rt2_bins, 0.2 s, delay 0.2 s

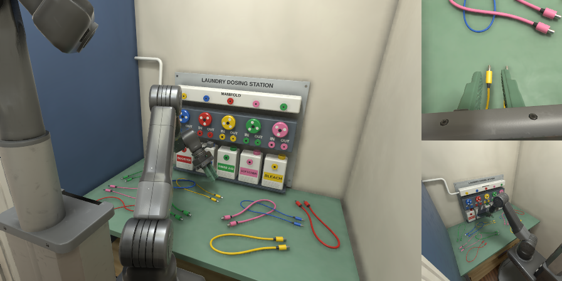R 603 6 108, -9 -62 -78, -99 13 1, 25. Base. Camera -345 -300 663, 89 31 -35, 34 -94 4

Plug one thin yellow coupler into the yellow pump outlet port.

0 127 125 120 127 127 127 197 128 128 128
